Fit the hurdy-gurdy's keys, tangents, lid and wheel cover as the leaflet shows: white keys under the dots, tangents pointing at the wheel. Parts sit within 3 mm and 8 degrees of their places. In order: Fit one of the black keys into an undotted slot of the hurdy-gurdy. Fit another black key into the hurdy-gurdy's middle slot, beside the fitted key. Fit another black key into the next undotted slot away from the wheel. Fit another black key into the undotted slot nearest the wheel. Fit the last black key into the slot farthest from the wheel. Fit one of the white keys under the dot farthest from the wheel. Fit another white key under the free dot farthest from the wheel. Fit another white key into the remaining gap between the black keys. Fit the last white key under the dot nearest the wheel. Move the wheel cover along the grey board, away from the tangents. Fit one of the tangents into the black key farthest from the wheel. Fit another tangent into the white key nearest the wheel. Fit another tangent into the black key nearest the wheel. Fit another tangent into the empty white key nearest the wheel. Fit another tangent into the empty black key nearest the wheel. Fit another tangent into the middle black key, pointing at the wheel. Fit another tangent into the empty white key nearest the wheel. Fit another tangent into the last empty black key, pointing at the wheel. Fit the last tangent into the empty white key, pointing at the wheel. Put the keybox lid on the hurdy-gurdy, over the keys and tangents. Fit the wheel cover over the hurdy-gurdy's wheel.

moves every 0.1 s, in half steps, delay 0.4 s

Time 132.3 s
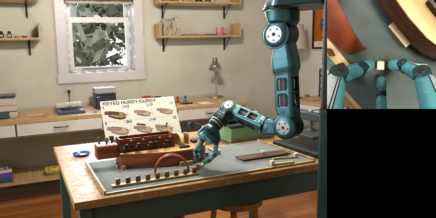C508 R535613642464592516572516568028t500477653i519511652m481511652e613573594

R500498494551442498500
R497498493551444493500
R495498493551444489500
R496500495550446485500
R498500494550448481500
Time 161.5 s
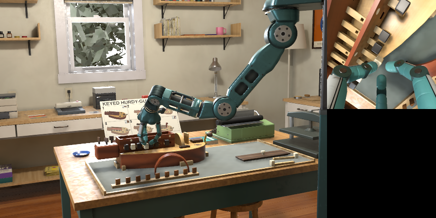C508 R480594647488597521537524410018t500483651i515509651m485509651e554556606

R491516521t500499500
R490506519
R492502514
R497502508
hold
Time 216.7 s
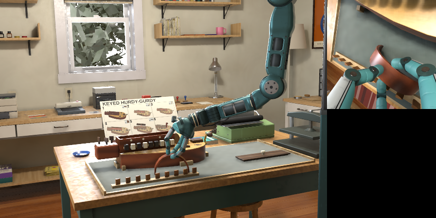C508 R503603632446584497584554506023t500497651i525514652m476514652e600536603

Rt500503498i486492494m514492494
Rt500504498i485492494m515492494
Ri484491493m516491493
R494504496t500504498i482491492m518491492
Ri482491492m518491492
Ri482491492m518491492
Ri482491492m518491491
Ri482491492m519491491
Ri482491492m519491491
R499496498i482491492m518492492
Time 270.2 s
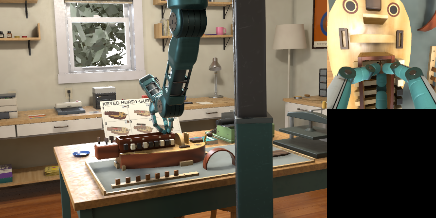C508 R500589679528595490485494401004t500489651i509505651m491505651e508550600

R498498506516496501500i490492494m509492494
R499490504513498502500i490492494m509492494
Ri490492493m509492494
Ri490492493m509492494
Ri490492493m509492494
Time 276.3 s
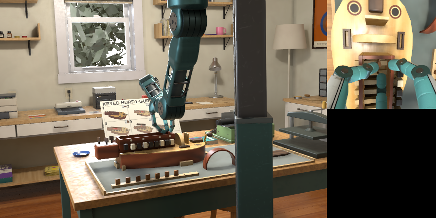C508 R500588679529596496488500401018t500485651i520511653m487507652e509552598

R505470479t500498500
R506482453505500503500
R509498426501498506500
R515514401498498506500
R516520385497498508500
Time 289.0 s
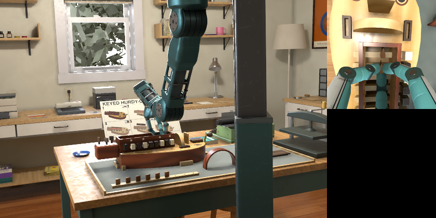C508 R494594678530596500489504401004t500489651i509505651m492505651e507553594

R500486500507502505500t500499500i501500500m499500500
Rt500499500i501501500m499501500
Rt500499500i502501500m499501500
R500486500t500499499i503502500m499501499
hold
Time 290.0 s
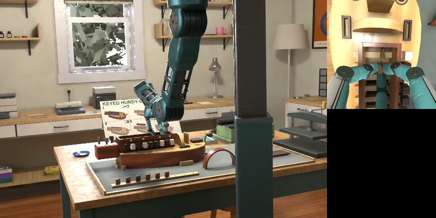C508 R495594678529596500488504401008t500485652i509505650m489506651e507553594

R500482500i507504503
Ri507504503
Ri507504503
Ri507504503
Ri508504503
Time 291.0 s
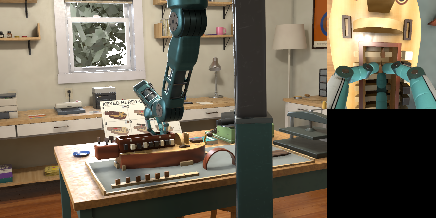C508 R494594678529596500488504401009t500485651i510506650m489506651e507553594

Rt500499500i508504502m499501500
R503484499
R504486498
hold
R503484499
hold
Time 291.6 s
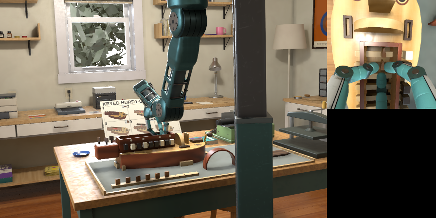C508 R494593678529596501488504401012t500485651i513507652m489507651e507553594

Ri509505503
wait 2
R504474498
R504462498
R503458499
R502458501506502502500
R501466503i502501501
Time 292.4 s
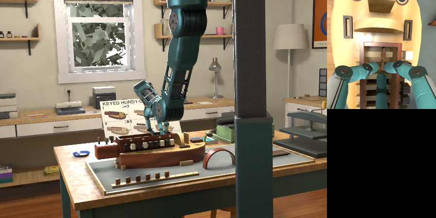C508 R494593678529596501489504401013t500485651i513508651m488507651e507553594

Rt500499501i497499500m498501501
Ri495497499
Rt500498501m497501501
Rm498501501
hold
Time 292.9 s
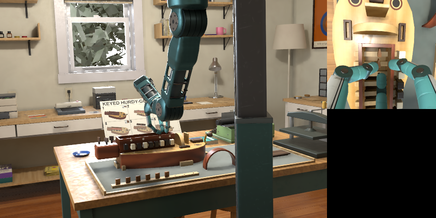C508 R495588677530595500488504401018t500485651i520512654m488507651e507553595

R499478497t500498500i500500499m498501500
R500472486
R502476465504500505500t500499500m499501500
R504490437501498506500
R506508410498498506500
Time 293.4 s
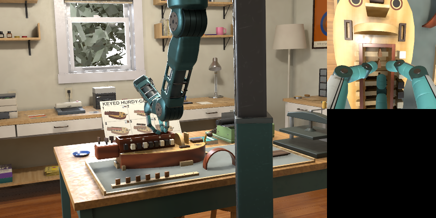C508 R495588677530596500488504401018t500483652i516509653m485509652e507553595

R508518389495498507500
R509522378494498508500
R510526373495498511500
R511532371492498512500
R511534371490498510500
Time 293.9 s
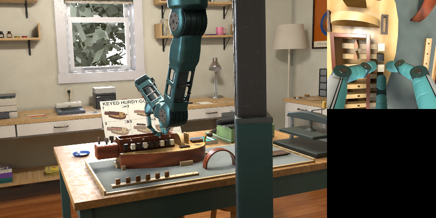C508 R496588661526596498489501401020t500481652i516509652m484509652e510557586

R509534378492498509500
R508536389493500507500
R507542412495500507500
R504550445497500505500
R502552470
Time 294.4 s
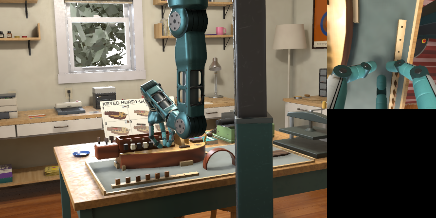C508 R498594628517598494491495401020t500481652i516509652m484509652e524563560

R499550487
R499538494
R499520494
hold
hold
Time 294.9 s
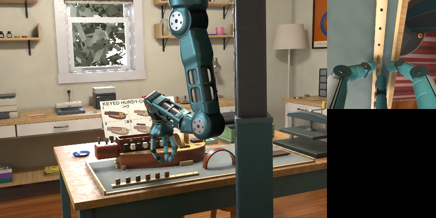C508 R499605612513599491492492401020t500481652i516509652m484509652e537561546

hold
hold
hold
R500506493
R498506492
hold
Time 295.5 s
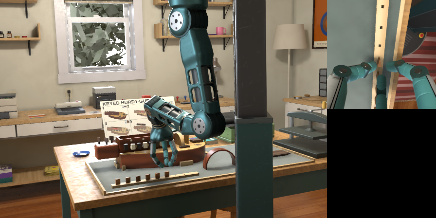C508 R499608612513599491492492401020t500481652i516509652m484509652e537561545

hold
hold
R501524496
R502542494499500497500
R502542494
R499530494
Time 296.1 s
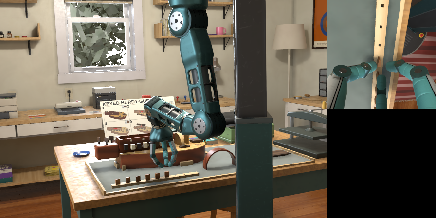C508 R499609612513599491492492401020t500481652i516509652m484509652e537561545

hold
R500510493
Rm496502502
Rt500503500i499499500m498501502
Rt500505500i497498501m500500502
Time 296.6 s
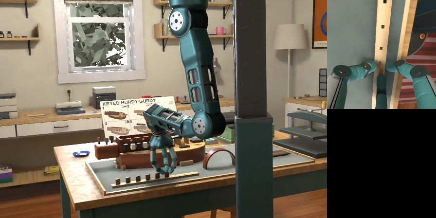C508 R499616612515598490492491401018t500481652i516509652m487508651e537561545

Rt500505500m501500502
Rt500505500i496498500m502499501
Rt500501499i498499499m499500500
R501504496t500504498i494496497m504498498
Rt500507497i490494495m509495496
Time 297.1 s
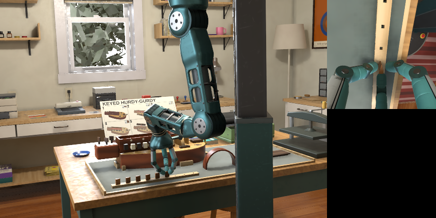C508 R499616612514599490492491401013t500485652i514508653m488507651e538561545

Rt500505499i494497498m505497498
Rt500505498i494497497m505497497
Rt500506497i492496496m507496496
Ri492495495
hold
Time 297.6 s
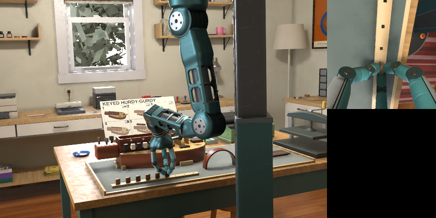C508 R499616612514598490492492401005t500489652i510506652m491505651e537561545

hold
R502492494t500506497m508495496
R502476494
R500460493t500507496i491495495
R499444494m508495495
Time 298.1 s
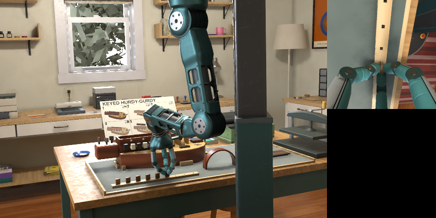C508 R499616612514598490492492401005t500489652i510506652m491505651e537561545

R499422494
R499408497499500497500t500508496i490494494m510494494
R498410506499502494500t500509495i488493493m511494493
R495420518500502493500
R492438540500504490500i489493493
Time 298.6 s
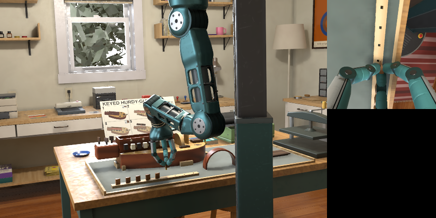C508 R499605612514599491492492401004t500489651i509505651m491505651e537561546

R488456563501504488500
R485476585501504488500
R483490602501504488500
R481498616500504490500
R480502624502502494500
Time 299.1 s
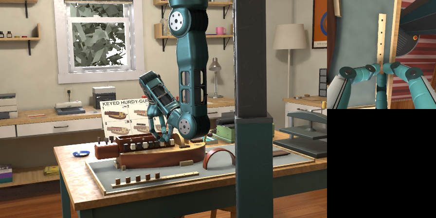C508 R498583619520598491489493401004t500489651i509505651m492505651e526563557

R481500626
R481494626506500502500
R483490612508500503500
R486494595508500503500
R490504561508500503500
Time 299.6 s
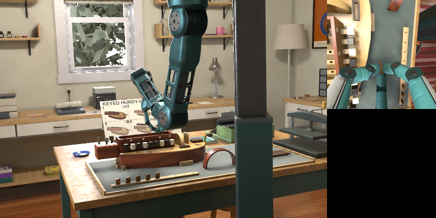C508 R493581650528595489485493401004t500489651i509505651m492505651e510559581

R492510533
R494520515509498504500
R497520508
R498508503
hold
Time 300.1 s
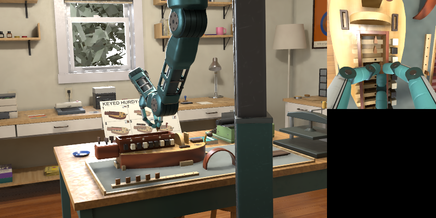C508 R489581674528596490485494401004t500489651i509505651m492505651e502549600

hold
hold
hold
hold
R497472508
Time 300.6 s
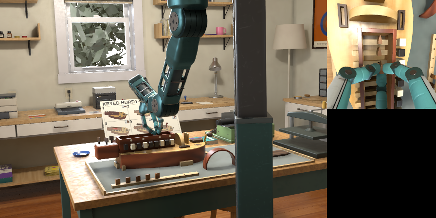C508 R489589675528595490486494401004t500489651i509505651m492505651e503549600

R498470511
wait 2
R496476509
R495486511511500502500i490493494m510493494
R495496511510498500500
R493490510510498500500
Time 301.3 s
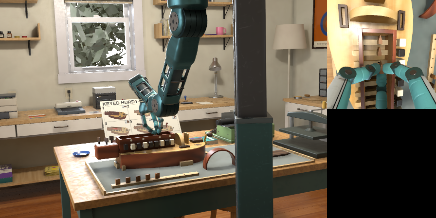C508 R489589676528595490486494401004t500489651i509505651m492505651e503549600

hold
R496474509
hold
hold
R495470511
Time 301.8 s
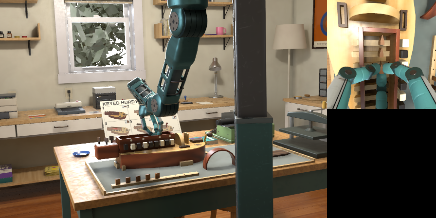C508 R489592676531594489486493401004t500489651i509505651m492505651e502549600

Ri490493494m510493493
R493472510i490493494m510493493
R493474510i490493494m510493493
R495476511i490493494m510493494
R495478511i490493494m510493494
R495480511i490493494m510493494
R495478511i490493494m510493493
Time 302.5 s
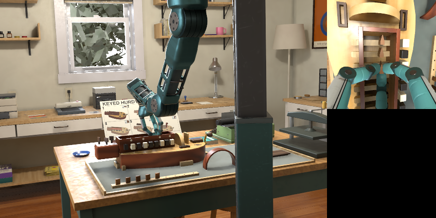C508 R489592676532594489487493401004t500489651i509505651m492505651e502549600

Ri490492494m510493494
Ri490492494m510493494
Ri490492494m510493494
Ri490492494m510492494
R495472511i490492494m510492494
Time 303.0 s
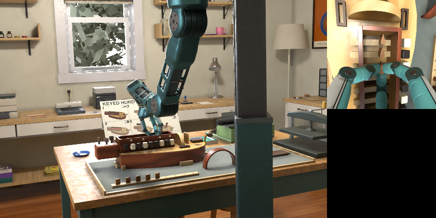C508 R489594675532594489486493401004t500490651i509505651m492505651e502549600

Ri490492494m510492494
Ri490493494m510492493
Ri490492494m510492493
R494472513t500506497i494495496m506495496
Rt500501500i499499500m501499500
R493472514t500499500i501500500m499500500
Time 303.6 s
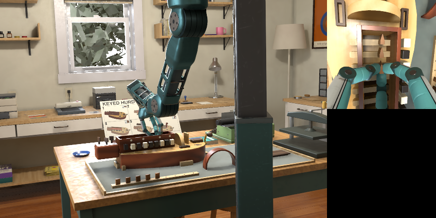C508 R489594675532594490487494401004t500490651i509505651m492505651e502549599

Rt500498500i501501500m499501500
Rt500497500i502501500m499501500
Rt500497500
Ri503502500m499500499
Rt500496501
Rt500495501i504502501
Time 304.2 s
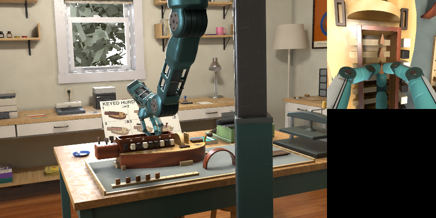C508 R489594675532594489486493401006t500489651i510506651m490506652e502549599

Ri504503502
R493470514t500494501i505503502
Rt500494502i505503503
Rt500494502i506503503
R494470515t500494503
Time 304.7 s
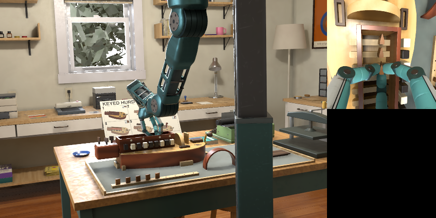C508 R489594675532594489487493401007t500489650i510506650m489507651e502549599

Rt500493503i507504503
hold
Rt500493503i507504504
Ri506503503m501499502
Rt500495502i505503502
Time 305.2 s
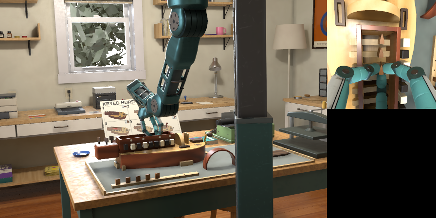C508 R489594675532594489487493401008t500488650i510506650m489507651e502549599

Ri504502502m502499501
Rt500500501i498499499m503498497
Rt500504499i493496497m508496495
Rt500507496i489494494m511494492
Rm509495494
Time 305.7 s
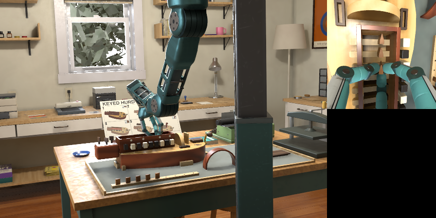C508 R489594675532594489487493401008t500487651i510506651m489506653e502549599

Rt500507497i489494494m510494495
R493470514m509495495
hold
hold
R494458513
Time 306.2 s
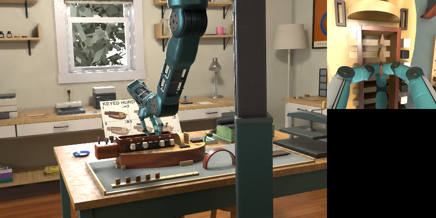C508 R489594675532594489486493401004t500489650i509505650m491505650e502549599

R494448513
R494452513t500506497i491494495m507496497
Rt500505498i493496497m504498498
Ri493495496
Ri493495496m505497497
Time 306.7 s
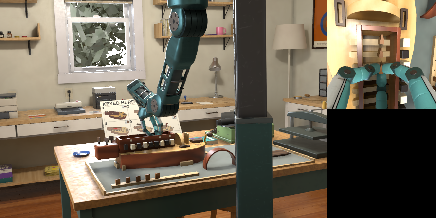C508 R489593675532594489486493401004t500489651i509505650m491505651e502549599

R496468509t500505497
R497458508514500507500
R501446503517500507500
R512440486
R525440464513500506500i493495495m504498498
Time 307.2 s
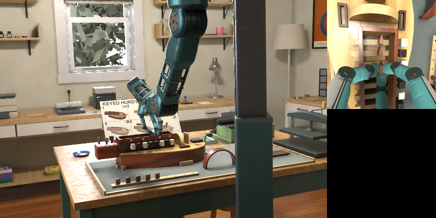C508 R488591676531594490487494401005t500488651i509505651m491505651e502549600

R547456435512502508500t500506497i492494495m505497498
R564478411510502510500t500507496i491494494m506496496
R576490397513500509500t500508496i490493494m508496496
R581494390515500510500i489492493m508495495
R581500386510500510500t500508496i489492493
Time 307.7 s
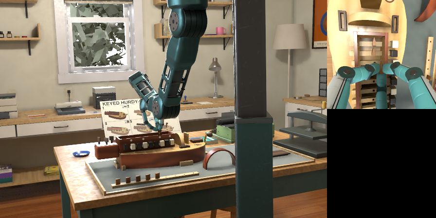C508 R491583671530595494487498401005t500488651i509505651m491505651e504552596

R580508388506500509500i489492493
R573514397504500505500i489492493m507496496
R565522409502502504500i489492493
R552542429502502504500t500507496i491493494m505497497
R539562447502500504500t500506497i493494495m503498498
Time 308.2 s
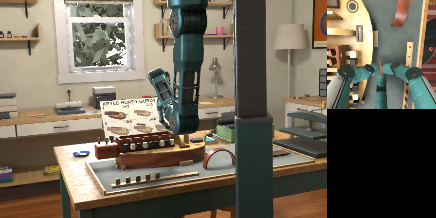C508 R508580648522598504486507401004t500489651i508505651m491505651e520562568

R525588467502500504500i493494495
R514604483502500504500i493494495
R506598495501500503500i493494495m505497498
R504582501499500502500t500507496i491493494m506496497
R504558501491498503500t500508495i490492493m507496496
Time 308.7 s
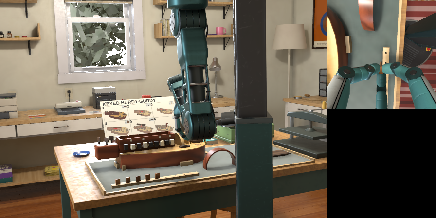C508 R524587624516598508485510402004t500489651i509505651m491505651e530560536

R504536501483498503500t500509495i489492493
R504518501i489492493
Rt500506498i493494496m504498499
R506504495500500500500i493494495m504498498
Rt500506497i493494495
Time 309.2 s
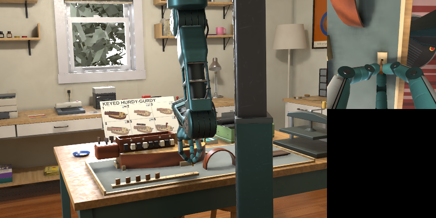C508 R525609622513599504485506401004t500489650i509505650m491505651e529558530

R506506495499500502500i493494496
R509516497497500505500i493494496
R514526497494498508500i493494495
R511524498i493493495
R505518496i493493495
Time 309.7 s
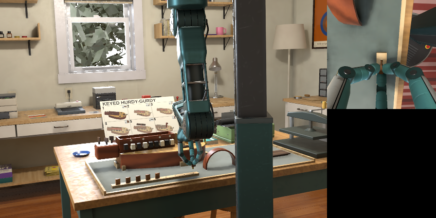C508 R525611623512599499485501401005t500489651i509505650m491505652e528559533

R503516495i493494495
R503514495i493494495
R505512496i493494495
Ri493493495
R505504496i493493495
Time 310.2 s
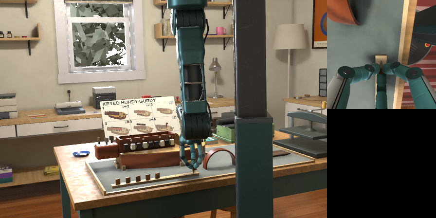C508 R526615623508600496486498401005t500489651i509505651m491505651e526559534

Ri493493495
Ri493493495
Ri493493495
R508506496i493493495
R509508494i493493495
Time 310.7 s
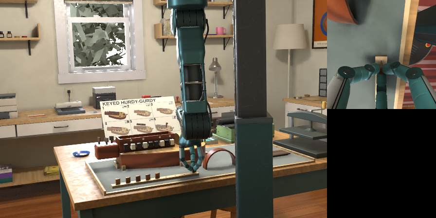C508 R526616623509600497486498401005t500489651i509505650m491505651e526559534

R509508494i493493495
Ri493493495
Ri493493495
Ri493493495
Rt500505497i494494496m503498498
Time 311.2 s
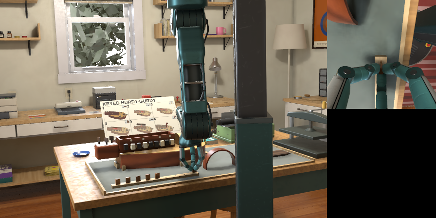C508 R526617622509600497486498401005t500489651i509505650m491505651e526559534

Rt500502499i498498498m501499499
R505506496t500499500i501500500m499500500
Rt500499500
Rt500499500i501500500m499501500
R507502497
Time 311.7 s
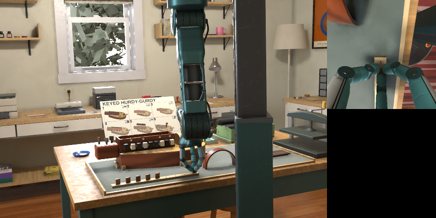C508 R527617622509600497486498401005t500488650i509505650m491505651e526559533

hold
R505502496
hold
hold
hold
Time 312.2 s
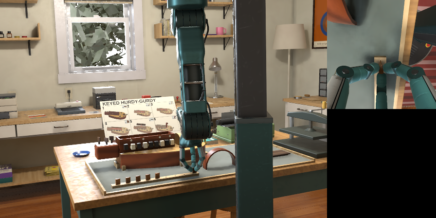C508 R527617622509600497486498401009t500487651i511506651m489506651e526559533

R507502497495496497500t500498500i501501500m498501500
R507502500492494494500i502501500
R507502500492492494500t500498500i502501500m496502500
R507502500492492494500t500498501i503502501m497502501
Rt500497501i503502501m497502501
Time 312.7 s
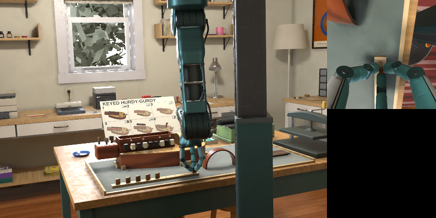C508 R527617622509600496486497401009t500487651i511506651m489506651e526559533

Ri503502501
R505504496500500500500t500498501
hold
R505504496t500502500i499499500m502499500
Rt500505500i497498500m504498500
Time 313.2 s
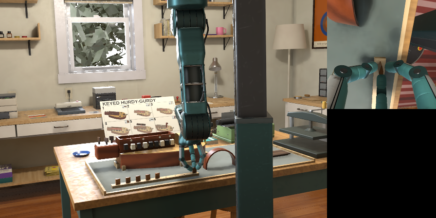C508 R527616623514599491492492401018t500483652i514508652m485509652e526560537

hold
Rt500504500i497498500m504498500
Rt500504500i497498500m504498500
Ri497498500
Rt500503499i497498499m504498498
Rt500506497i493496496m508495495
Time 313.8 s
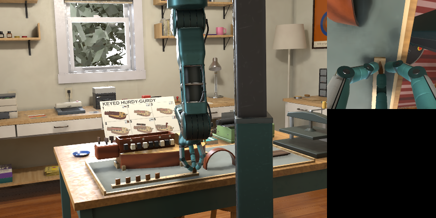C508 R527616623514599490491492401012t500486652i513508652m488507652e526560538

Rt500506496i492495495m509495494
Rm508495495
Rt500506496i492495495
hold
Rt500507497m508495495
